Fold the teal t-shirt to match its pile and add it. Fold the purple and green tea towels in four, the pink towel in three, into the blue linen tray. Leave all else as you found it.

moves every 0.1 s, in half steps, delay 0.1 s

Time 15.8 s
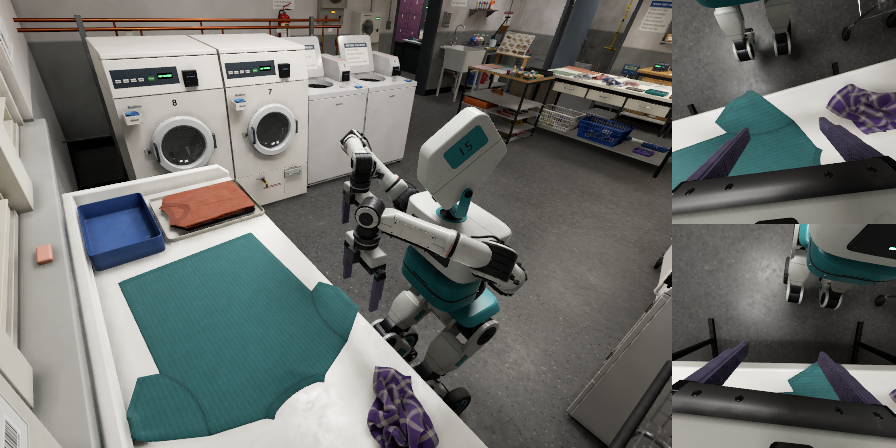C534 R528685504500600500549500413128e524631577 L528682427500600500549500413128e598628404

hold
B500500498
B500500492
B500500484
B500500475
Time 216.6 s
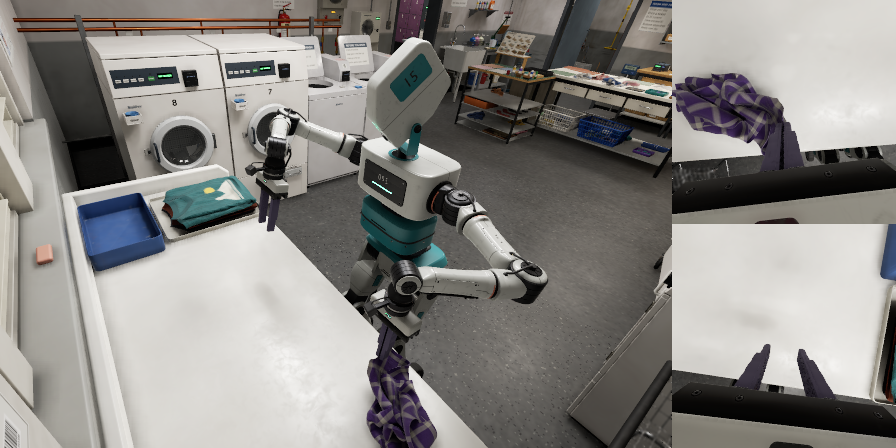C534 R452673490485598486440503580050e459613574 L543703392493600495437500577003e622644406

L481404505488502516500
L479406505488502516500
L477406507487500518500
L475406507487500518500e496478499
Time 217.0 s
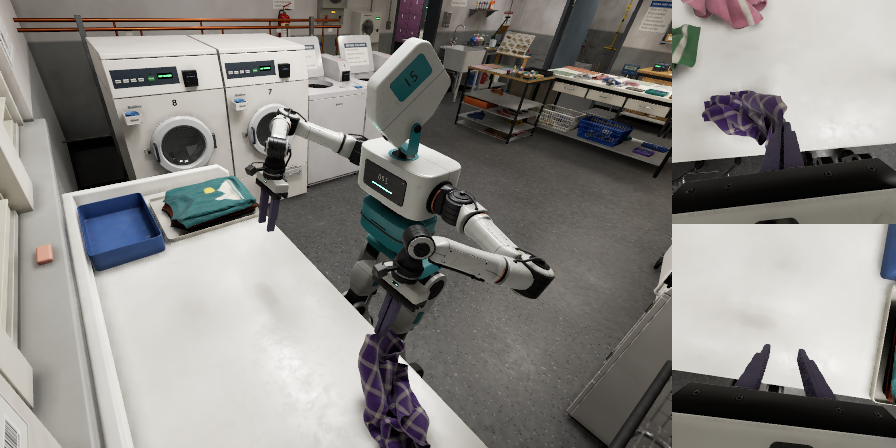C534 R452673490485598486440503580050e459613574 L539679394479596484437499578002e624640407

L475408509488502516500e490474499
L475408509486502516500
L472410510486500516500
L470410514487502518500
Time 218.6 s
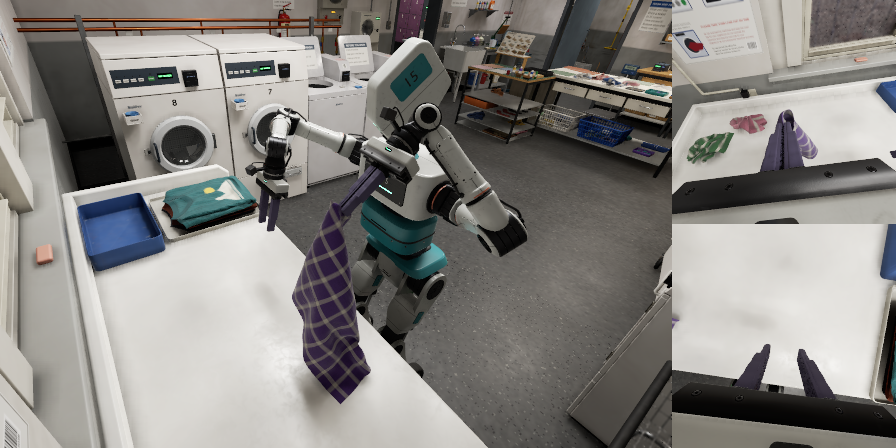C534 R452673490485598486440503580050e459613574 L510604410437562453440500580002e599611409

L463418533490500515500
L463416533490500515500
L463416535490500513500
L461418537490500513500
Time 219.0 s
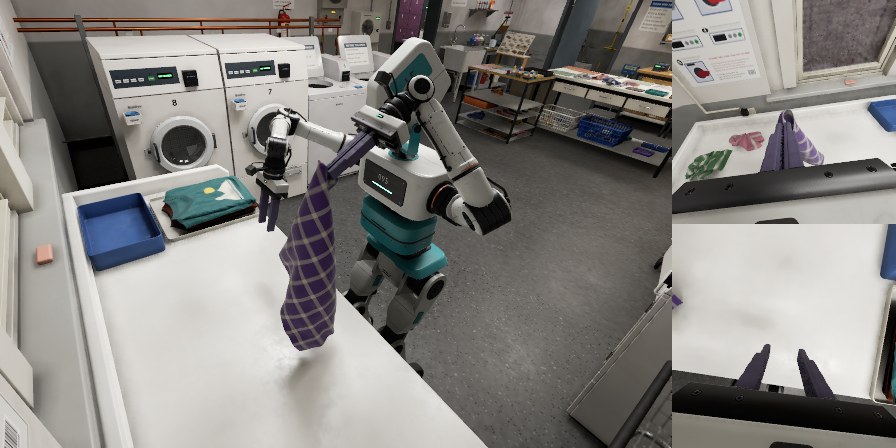C534 R452673490485598486440503580050e459613574 L502585417431552449440500580002e590602415

L460418539490500515500
L460418539488500514500
L464422537490500515500
L471436532492500511500
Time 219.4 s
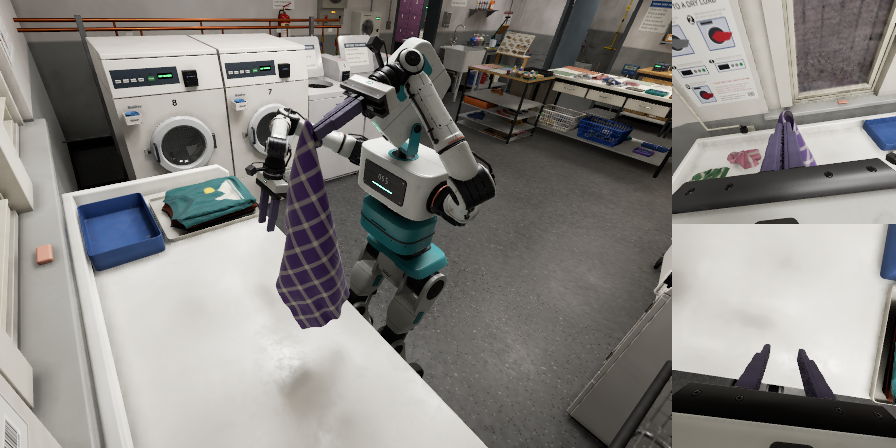C534 R452673490485598486440503580050e459613574 L492565426427541445440500580002e582592425

L479454523493500509500
L488476512
hold
hold
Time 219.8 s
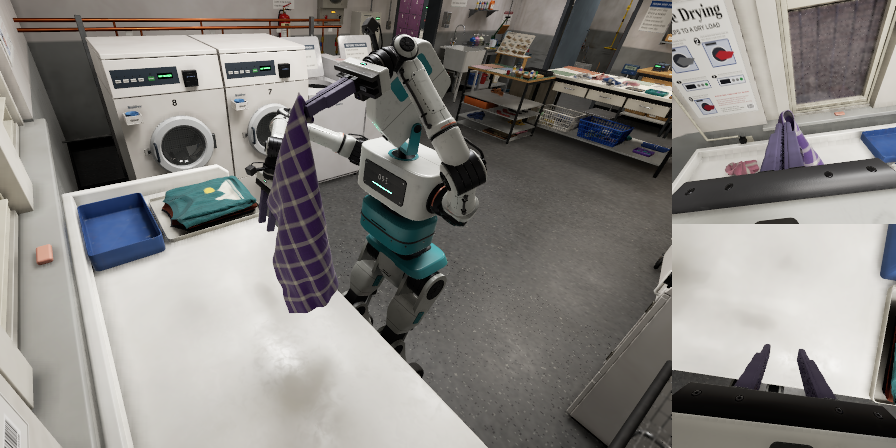C534 R452673490485598486440503580050e459613574 L488557430425535444440500580002e578587431

hold
hold
hold
hold
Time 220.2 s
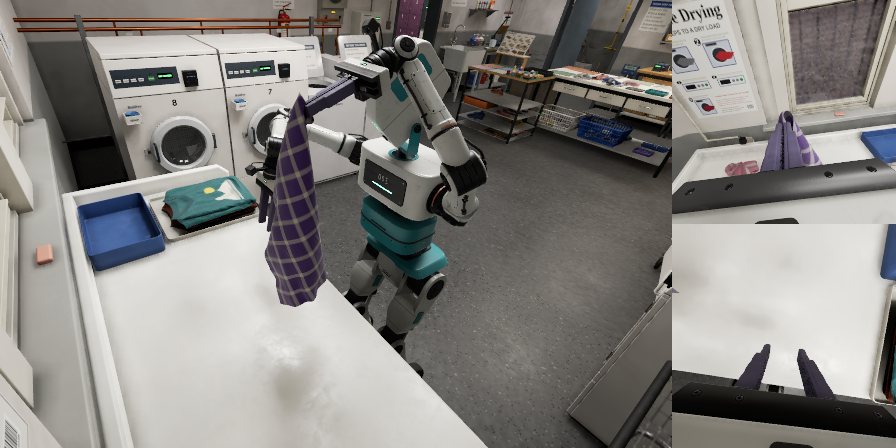C534 R452673490485598486440503580050e459613574 L488557430425535444440500580002e578587431

hold
hold
hold
R504496499494496503500
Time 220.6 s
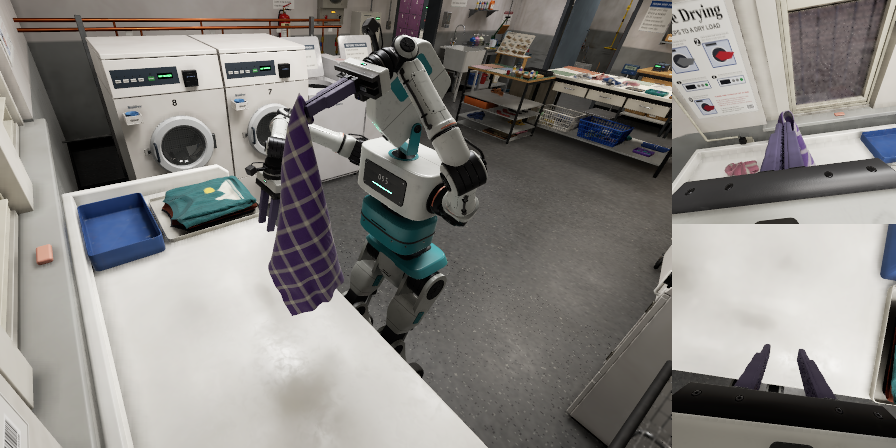C534 R452673490485598486440503580050e459613574 L488557430425535444440500580002e578587431

R508492497489490505503
R515488496483484508500
R517486494476478511504
R519484495474476511500
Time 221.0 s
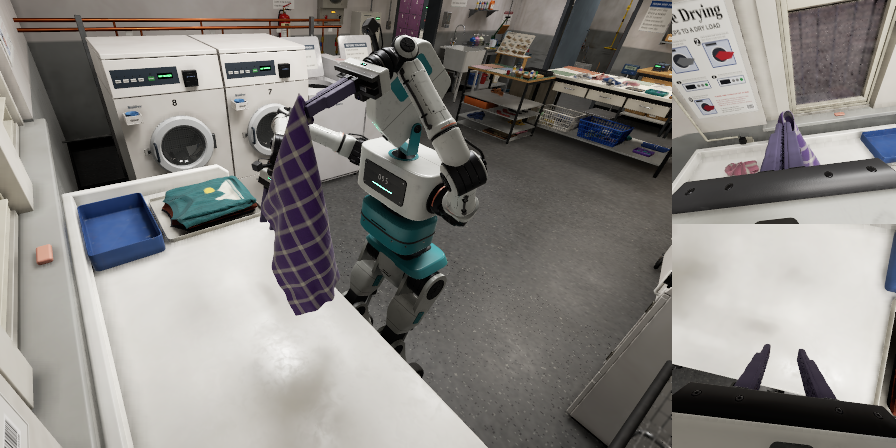C534 R454672489482595474433508574051e459614579 L488557430425535444440500580002e578587431

R519484495474478511500
R519484495474478511500
R519484495474478511504
R519484495474478511500
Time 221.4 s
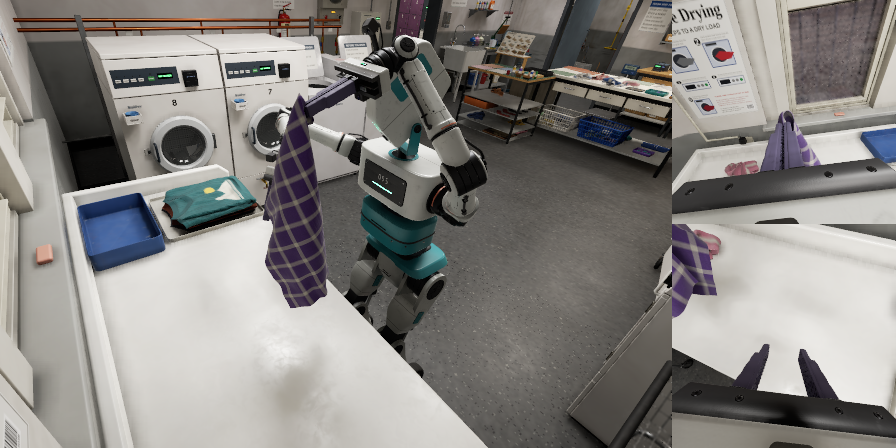C534 R458668488481586453420514559058e459618592 L488557430425535444440500580002e578587431

R521484495475476509500
R521484493475476509500
R519484493476478511504
R519486495476478511500
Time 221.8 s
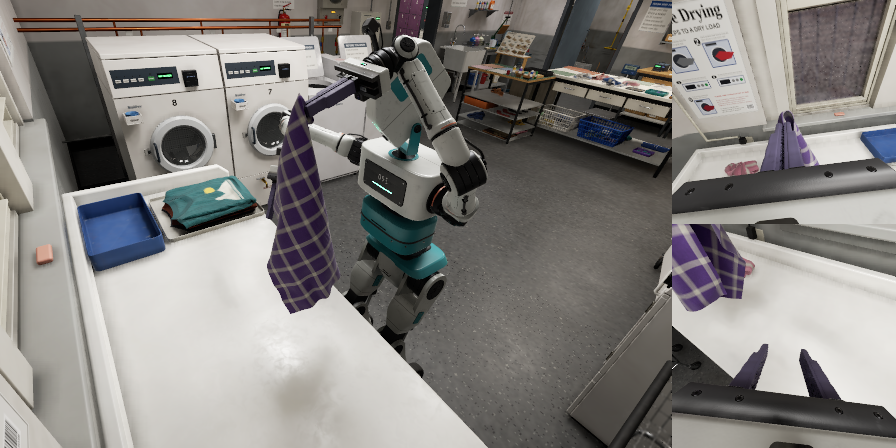C534 R463664487484574435410517541062e460624603 L488557430425535444440500580002e578587431

R521484495474476511500
R519484495474476511500
R519484495474478511503
R519484493474478511500
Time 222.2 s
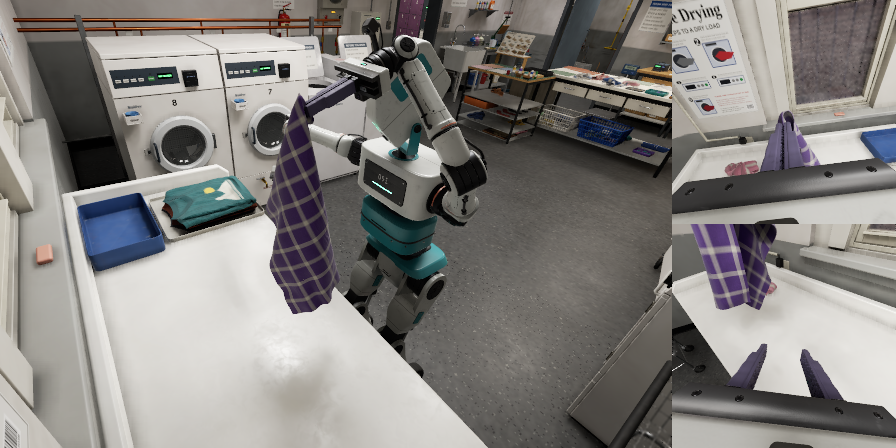C534 R467661485491559420404515522065e463630612 L488557430425535444440500580002e578587431

R521484495474476511500
R521484495474476511500
R521484495474478511504
R519486495474478511500
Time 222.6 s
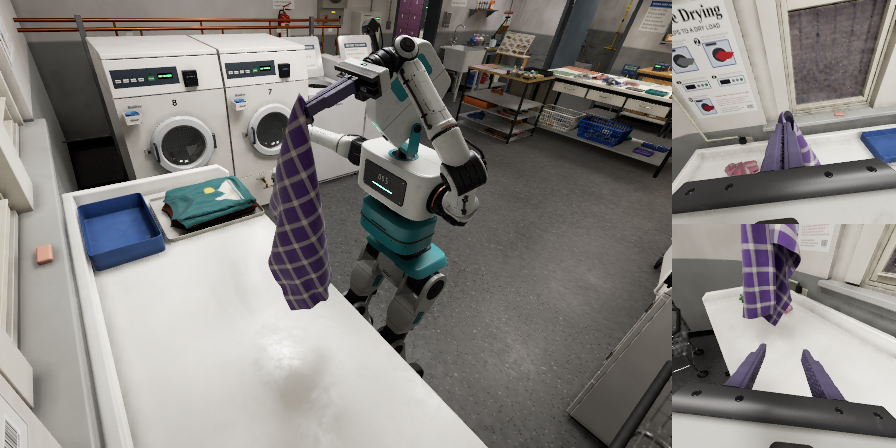C534 R472657484502542409400509502069e466635620 L488557430425535444440500580002e578587431

R519486495474478511500
R515486496481482509500
R511490495485486506500
hold
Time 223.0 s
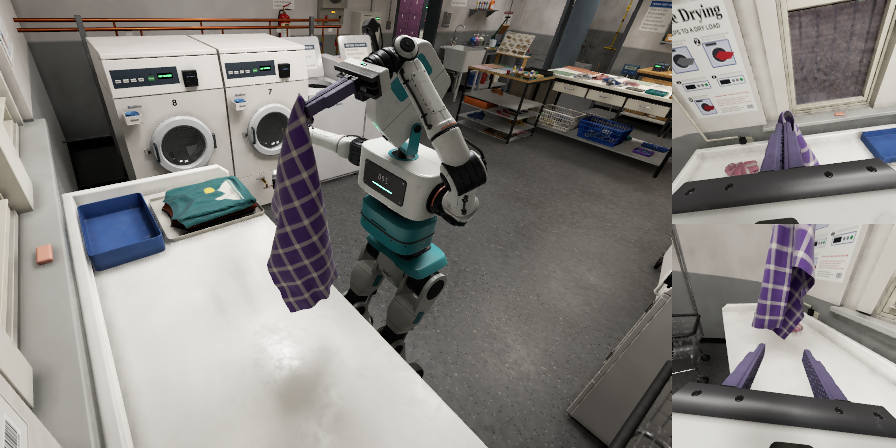C534 R475654483513527405401501487069e468639623 L488557430425535444440500580002e578587431

hold
hold
hold
hold
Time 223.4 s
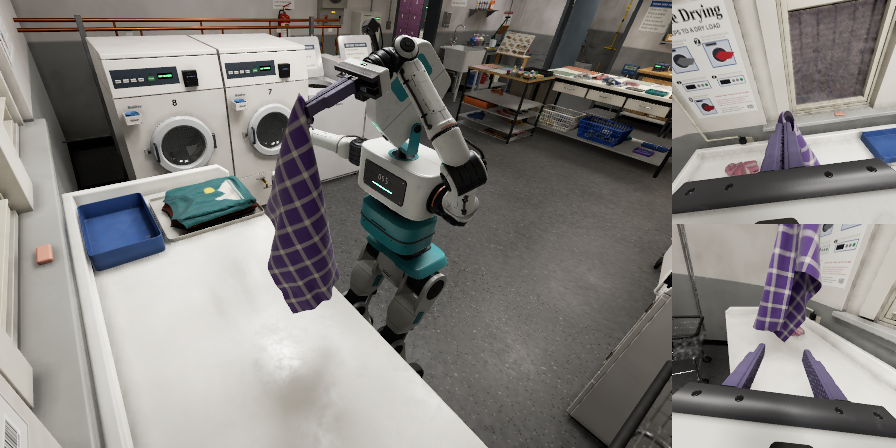C534 R475654483514525404401500485069e468640623 L488557430425535444440500580002e578587431

hold
hold
R500498500
hold
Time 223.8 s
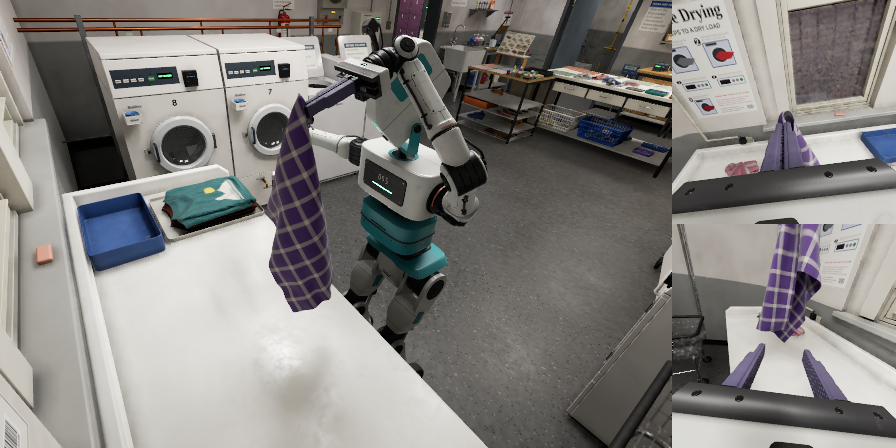C534 R475654483514525404401500485069e468640623 L488557430425535444440500580002e578587431

R500500500
hold
hold
hold
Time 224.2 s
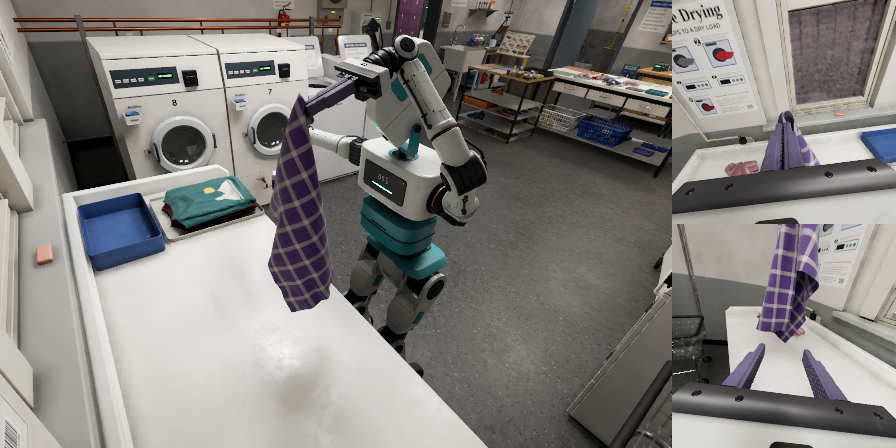C534 R475654483514525404401500485069e468640623 L488557430425535444440500580002e578587431

hold
hold
hold
hold
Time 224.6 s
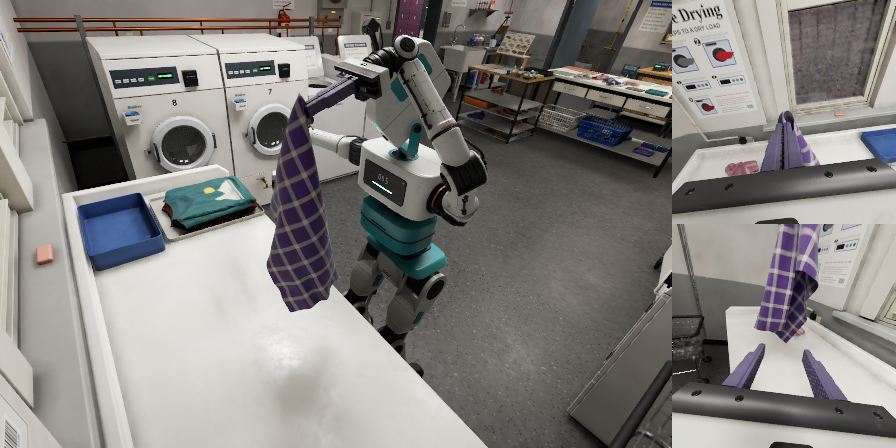C534 R475654483515525404401500485069e468640623 L488557430425535444440500580002e578587431

hold
hold
hold
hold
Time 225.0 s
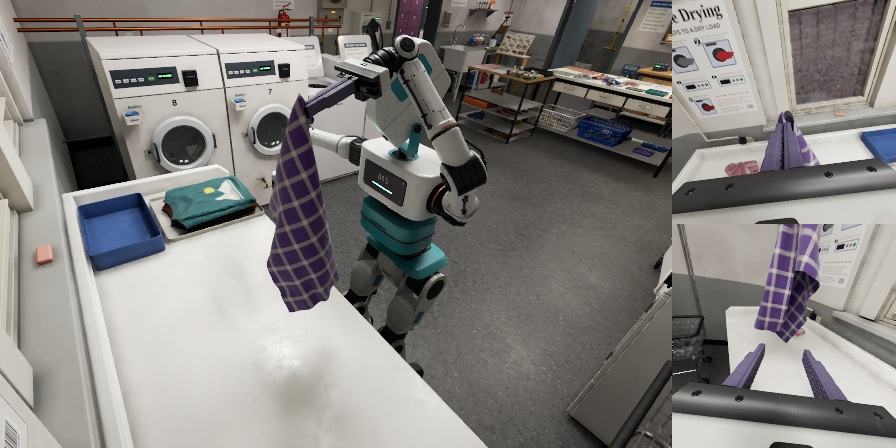C534 R475654483514525404401500485069e468640623 L488557430425535444440500580002e578587431

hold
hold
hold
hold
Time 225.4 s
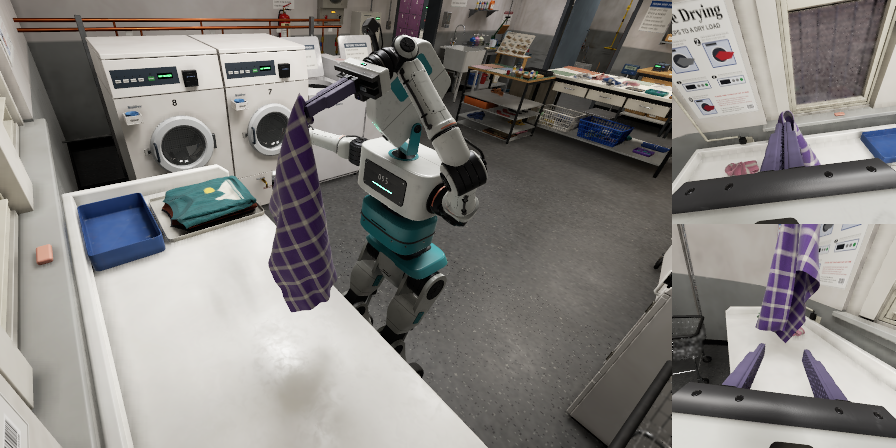C534 R475654483514525404401500485069e468640623 L488557430425535444440500580002e578587431

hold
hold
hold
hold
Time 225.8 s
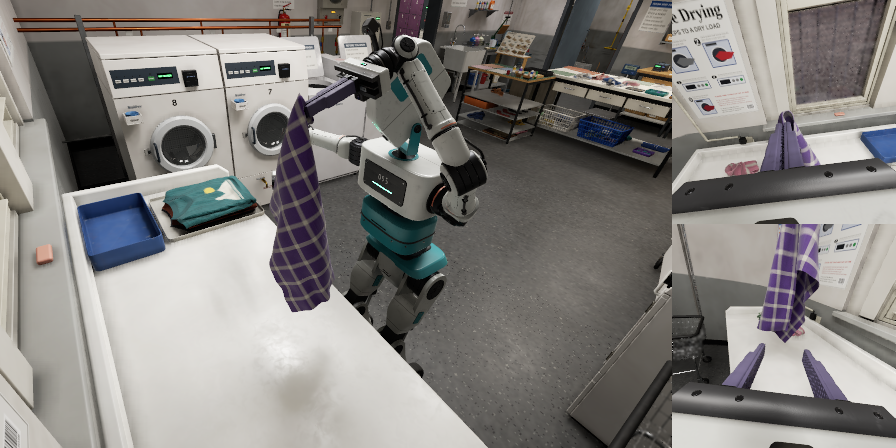C534 R475654483514525404401500485069e468640623 L488557430425535444440500580002e578587431

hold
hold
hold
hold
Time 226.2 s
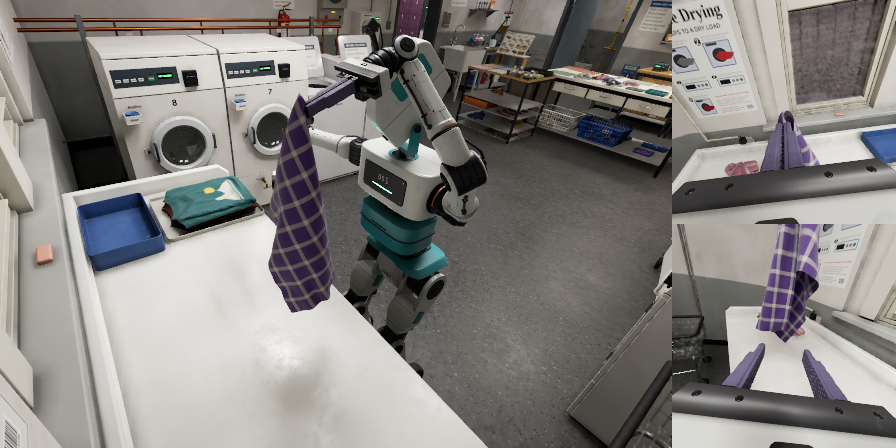C534 R475654483514525404401500485069e468640623 L488557430425535444440500580002e578587431

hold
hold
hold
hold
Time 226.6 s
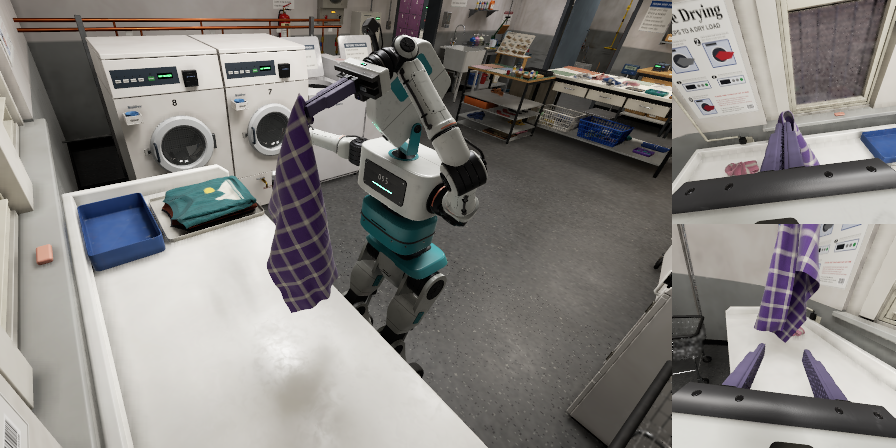C534 R475654483514525404401500485069e468640623 L488557430425535444440500580002e578587431

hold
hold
R487500522506500501500 L491510519
R473500549514502502495 L484524540502500498500
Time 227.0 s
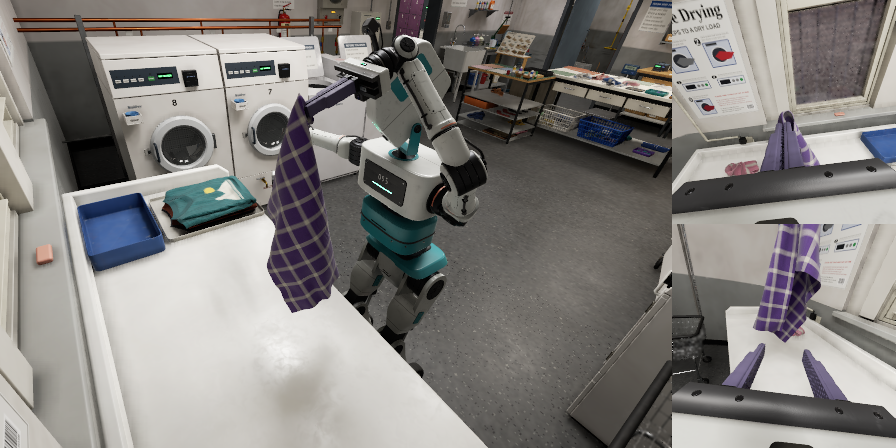C534 R475654483515526405401500485069e468640623 L488557430425535444440500580002e578587431

R460498571524504503500 L480540560503500496500
R452498580530504502492 L479552566503502494500
R458500571532504502500 L484562554505502495500e487500508
R468502556534504503495 L493566539505500495500e504498501
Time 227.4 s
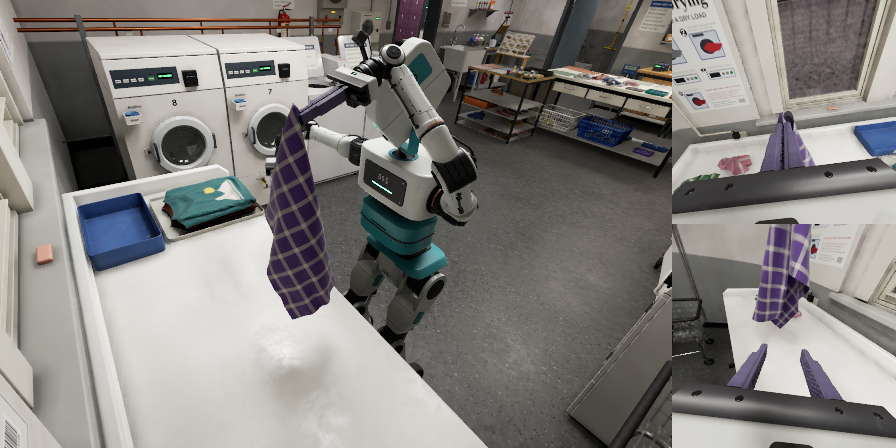C534 R467654497512540409401501488061e474639631 L484565441425537445441500580002e573587433

R477504535534504503500 L505570519505500491500e510504487
R485508518532504502496 L514576502508500489500e515512478
R491516509532504504500e474476466 L519584491510500487500e521520469
R493522507532504504497 L523588483510500485500e533516468
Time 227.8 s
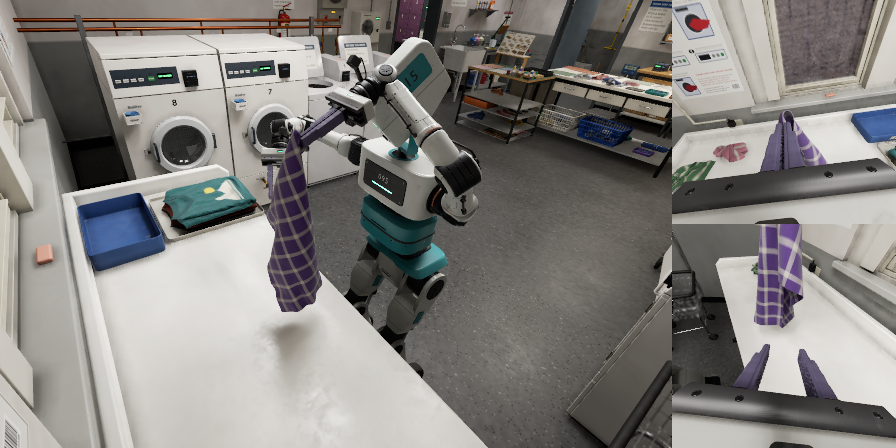C534 R462655506508563423400501491052e473636629 L485583446428545447440500580002e575588431

R495522503530504504500 L527584480510500485500e535518467
R498522500528504502500 L530576476510500487500e529528464
R501520492524504501500 L529572468510500487500e526536461
R506520485522502501500 L532570460510500487500e530538460
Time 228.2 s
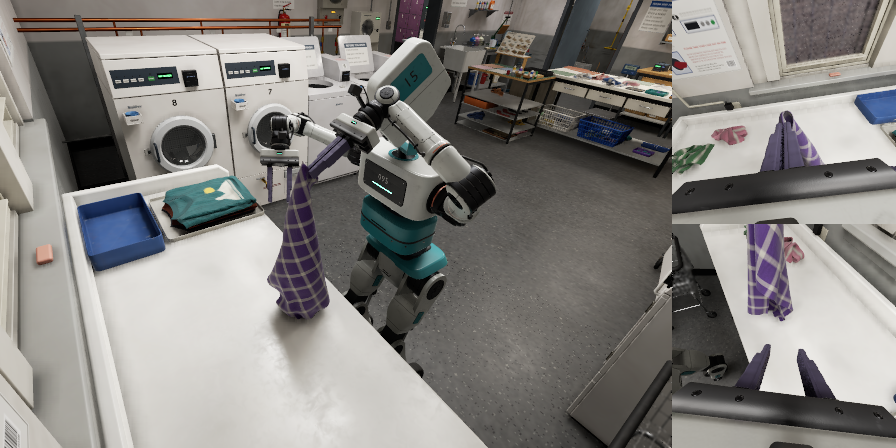C534 R461660506504578438400501494049e467631620 L491601441433555450441500581002e581593424

R509518479520502501500 L536568457510500487500e538540461
R512516473520502499496 L539566453510500487500
R512516471520502499500 L539564449508500487500
R512516471520502501495 L539564449508500487500
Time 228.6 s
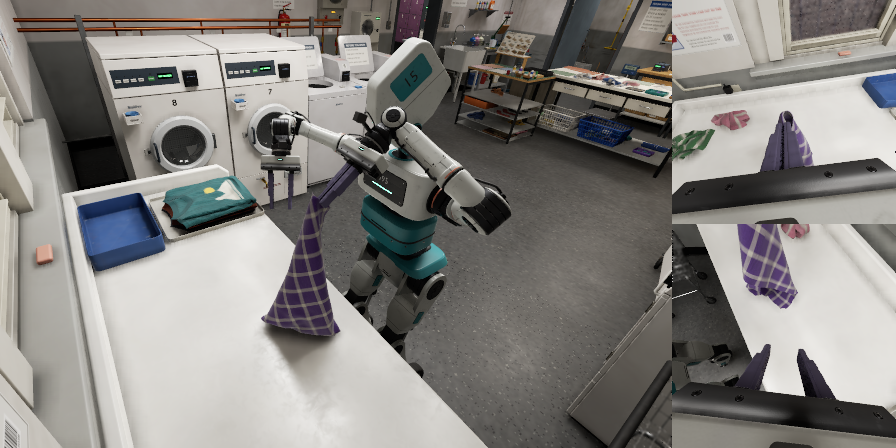C534 R463664501504587451400502496048e462626608 L499616432438564455441500581002e589602415

R512516473518500501500 L539564451508500489500
R512516473516500500500 L539562451508500489500
R510516473514500502500 L539564453508500487500
R508516471512500502500 L537564453508500487500
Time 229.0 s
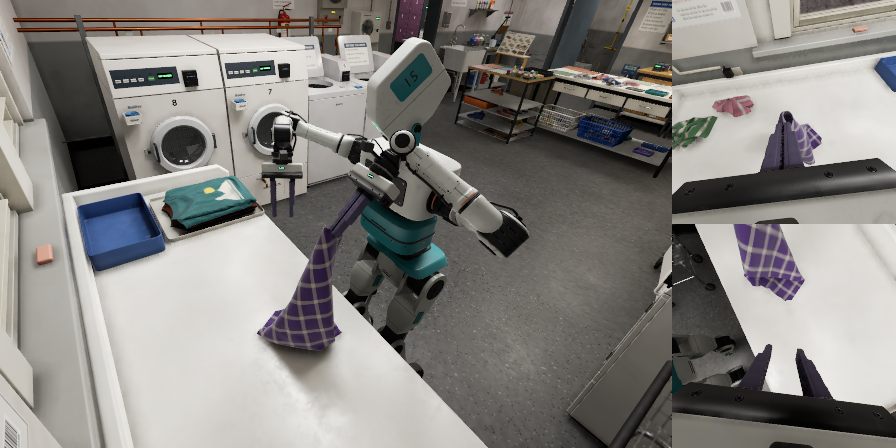C534 R466667495504593463400502497044e458622594 L508630421443571459441500581002e600612409

R508516471512500502497 L537562453508500489500
R510516469512500502500 L539562453508500489500
R511514467512500502500 L539564453508498489500
R511514467510500501500 L539564453508498489500
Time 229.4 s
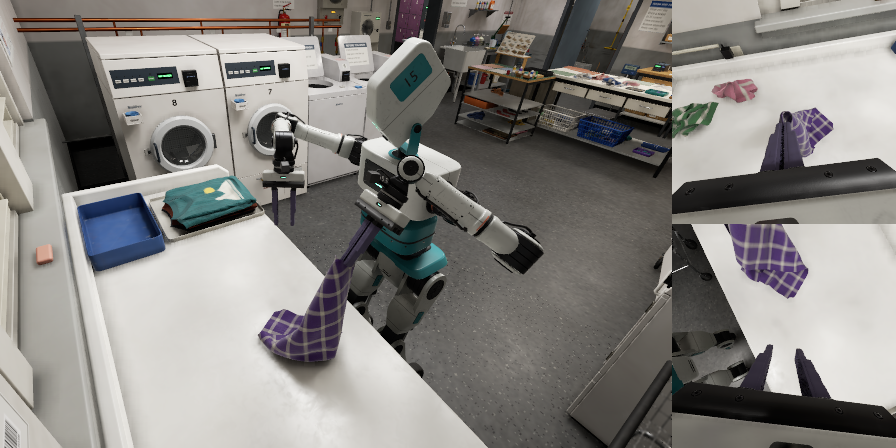C534 R468671489502596472400502497041e457619582 L516644410450578463441500581002e610621406

R511514467510500501500 L539562451508500489500
R510516469512500502500 L537562451508500489500
R513516467512500502500 L537562451510500489500
R513516467510500501500 L537562451510500489500e539520507
